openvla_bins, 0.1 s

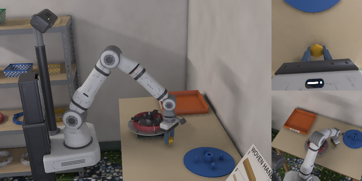R 179 265 1804, 4 92 40, -62 33 -71, 38. Base. Camera 1002, -4 -92 -40

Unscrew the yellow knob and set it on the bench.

128 132 130 128 128 128 1 128 128 128
